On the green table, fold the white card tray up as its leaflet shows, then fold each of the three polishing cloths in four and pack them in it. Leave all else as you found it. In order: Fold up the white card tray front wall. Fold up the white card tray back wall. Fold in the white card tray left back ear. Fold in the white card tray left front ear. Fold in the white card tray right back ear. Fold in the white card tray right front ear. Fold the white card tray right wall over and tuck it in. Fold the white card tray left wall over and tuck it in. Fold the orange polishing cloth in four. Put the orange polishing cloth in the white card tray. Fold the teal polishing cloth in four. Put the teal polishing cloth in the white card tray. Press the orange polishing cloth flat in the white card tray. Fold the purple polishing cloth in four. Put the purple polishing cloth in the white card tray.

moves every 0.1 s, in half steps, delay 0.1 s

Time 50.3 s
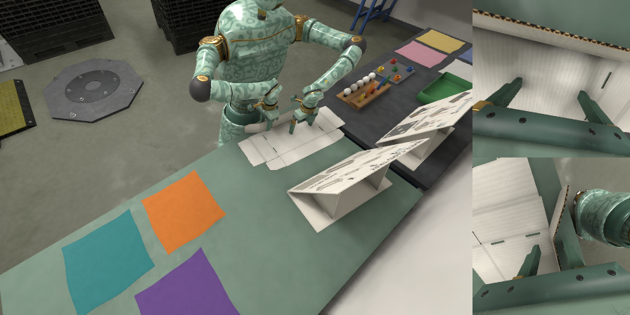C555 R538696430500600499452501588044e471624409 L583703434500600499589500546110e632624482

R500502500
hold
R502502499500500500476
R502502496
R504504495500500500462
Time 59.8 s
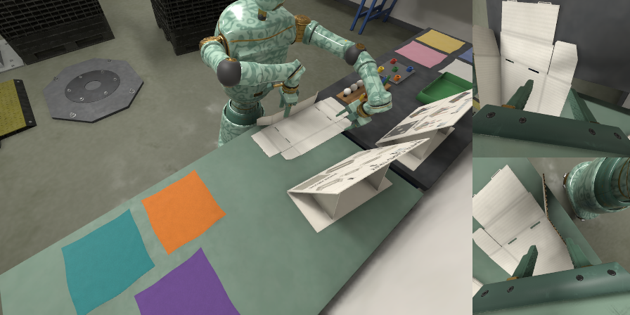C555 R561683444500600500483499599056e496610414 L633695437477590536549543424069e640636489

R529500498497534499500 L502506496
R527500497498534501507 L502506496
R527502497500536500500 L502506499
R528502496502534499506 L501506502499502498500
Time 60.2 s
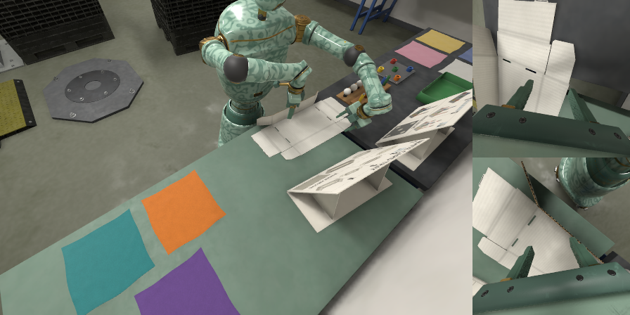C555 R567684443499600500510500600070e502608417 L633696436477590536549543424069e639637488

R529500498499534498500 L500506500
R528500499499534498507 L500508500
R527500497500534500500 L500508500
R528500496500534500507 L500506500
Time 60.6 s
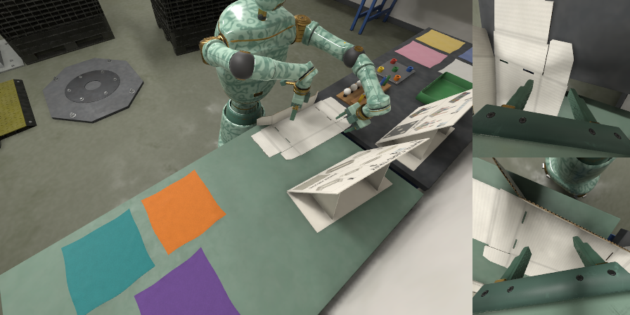C555 R573684442500600500535500594083e507607420 L634698436478591536548542423069e639638488

R528502496500534500500 L501506502
R528502499499534498507 L499506503
R528500499499534498500 L498506501
R528500496500534500506 L498506501
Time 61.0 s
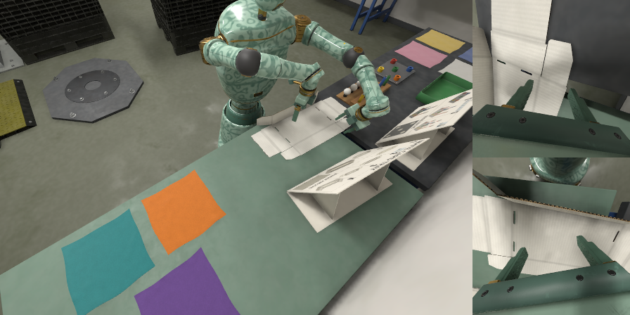C555 R579685442500600500558500581097e512606423 L634700436478591536548542423069e639639488

R528504496500534500500 L499508503
R525510498500532500504 L498508504
R519530500499528498500 L498506504
R514550500499522498500 L498506504
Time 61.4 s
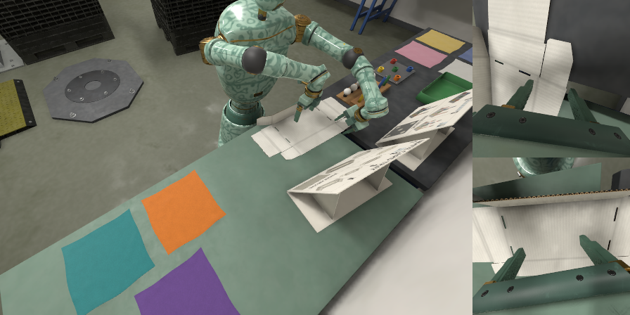C555 R585687441499600500576500565107e518606427 L633702437478591536548542423069e639640488

R508558502500516500500 L498506501
R506554501500512500503 L498504501
R503544501499508498500 L498502501
R502530503499506498500 L499502503
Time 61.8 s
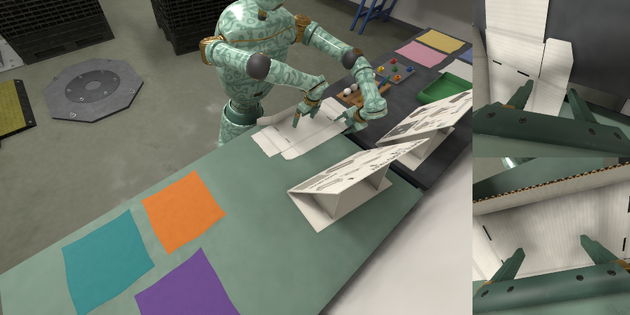C555 R587699441499600500583500555110e522613428 L633703437478591536548542423069e639641489

R499514503
R498504501
hold
hold
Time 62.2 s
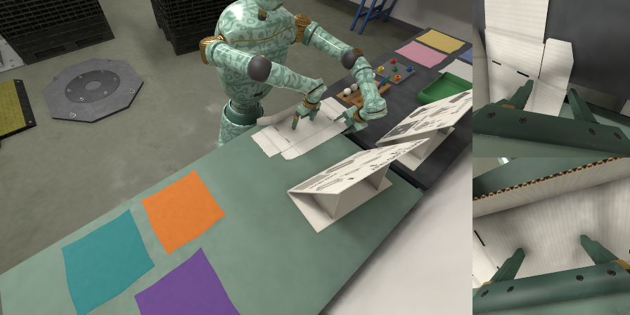C555 R587702441500600500585500553110e523616428 L633703437478591536548542423069e639641489

hold
R500504500
R500510500
R498514501
R498514501
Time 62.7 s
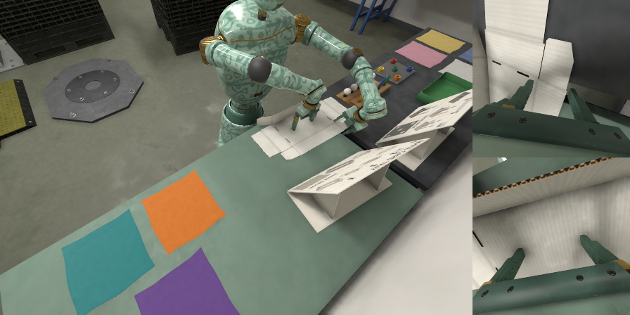C555 R587703441500600500584500554110e523616428 L633703437478591536548542423069e639641489

R498518501
R498522501
R498524501
R498526501
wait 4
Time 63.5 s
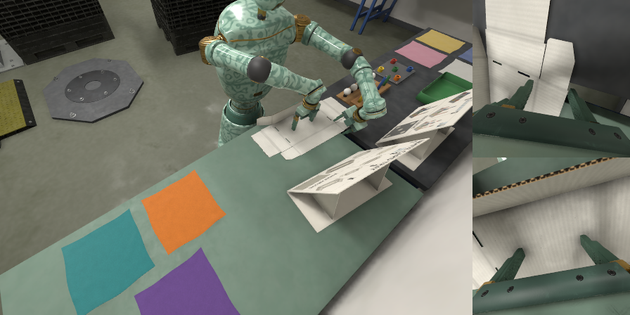C555 R587703441500600499584500554110e523617428 L633703438478591536548542423069e639642489

hold
L499500503501500502500
L497500507
L497500507
L498500504
L499496503
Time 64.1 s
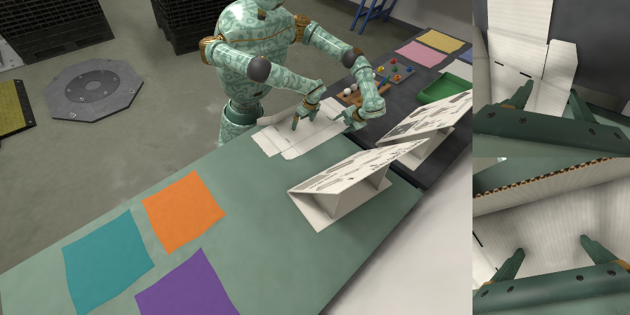C555 R587703441500600499584500554110e523617428 L632703439477591536548542423069e640642490

L498494504
L498490504
L496486505
L494484506
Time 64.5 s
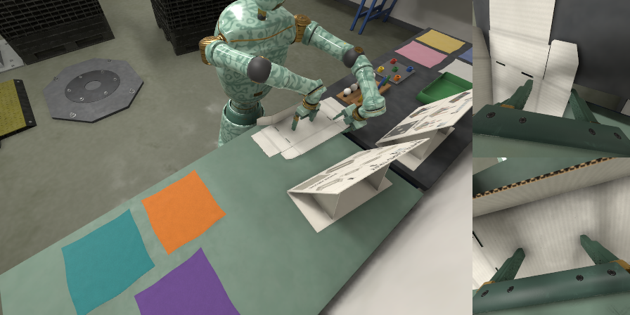C555 R587703441500600500584500554110e523617428 L632702439478591535548542423070e641641491

L495482508
L492480510
L491478513
L490478514
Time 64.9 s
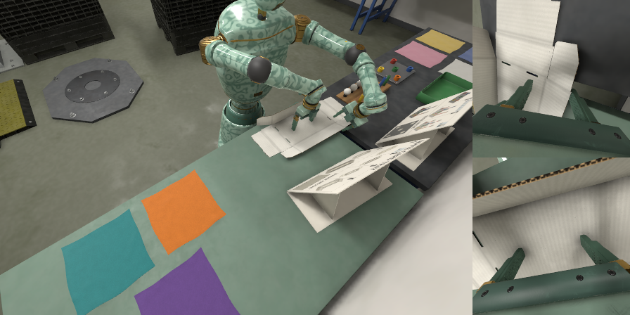C555 R587703441500600500584500554110e523617428 L632698440478591535549541423071e642638492

L489482516
L487484517500502500500
L487486520496500498500
L485490521490500495500
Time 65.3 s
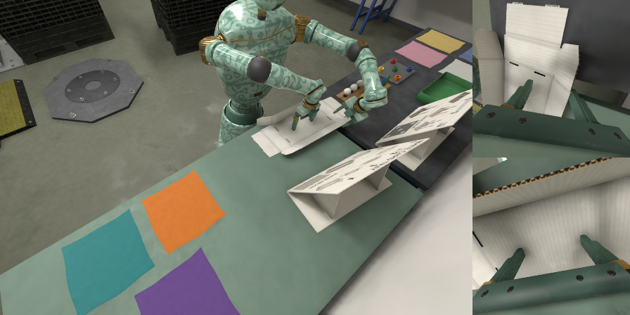C555 R587703441500600500584500554110e523617428 L630693442479592534549540422070e645635495

L487494520486500492500
L491498513
hold
hold
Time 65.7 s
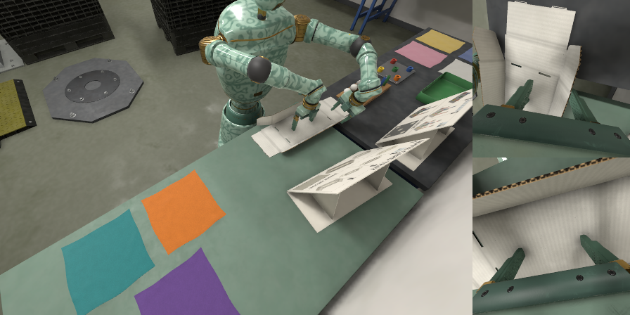C555 R587703441500600500584500554110e523617428 L628691446484595525551530419070e650634502

L495500508493502497500
L491498513485502491500
L488498515484500489500
L488498515485500491500
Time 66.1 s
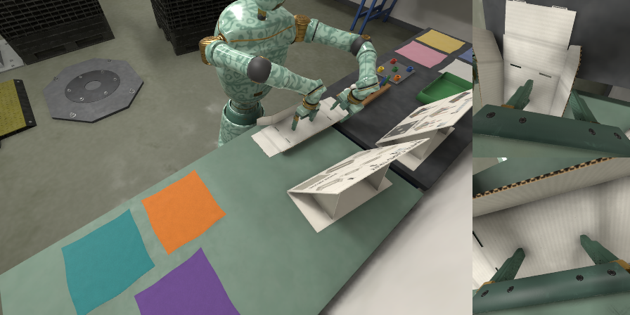C555 R587703441500600500584500554110e523617428 L627691447487597520551524418070e651634506

L488498515485500491500
L488500515482500490500
L488502515484500489500
L487504513486500492500
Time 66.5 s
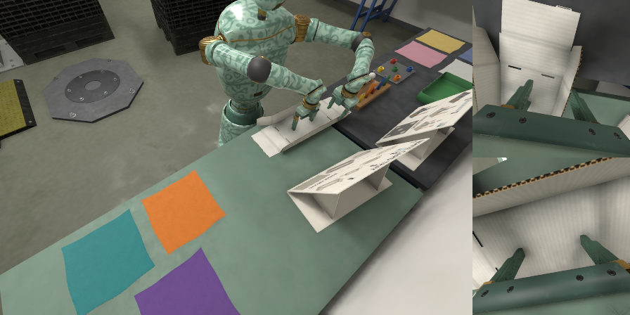C555 R587703441500600500584500554110e523617428 L625691450495600507553508416070e655635513

L485504514492502495500
L485504517497502499500
L486506519
L486510519
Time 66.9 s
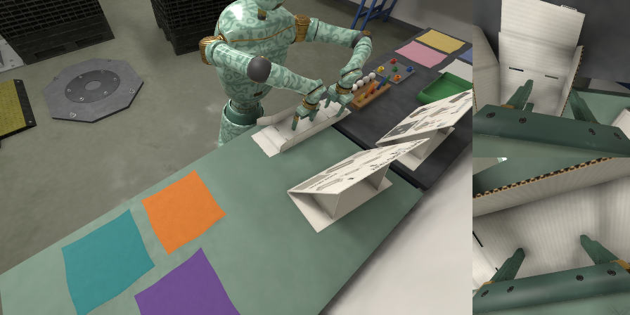C555 R587703441500600500584500554110e523617428 L623691453500600500553499415070e656635517

L486512519
L487516520
L487518517
L488518515
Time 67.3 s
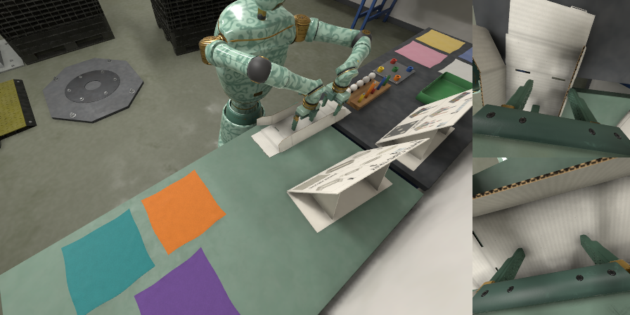C555 R587703441500600500584500554110e523617428 L620693457500600499553499415069e657636520

L491518513
L494516509
L496512505
L496512505
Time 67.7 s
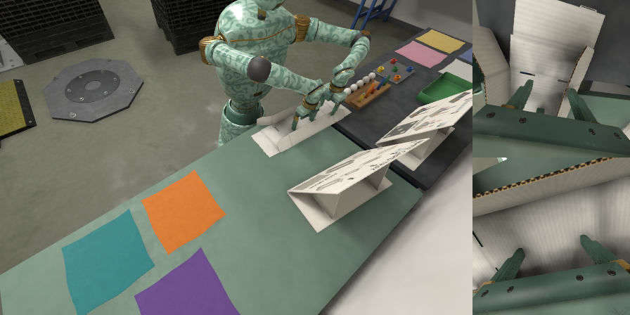C555 R587703441500600499584500554110e523617428 L619695459500600499553499415070e657637521

hold
hold
hold
hold
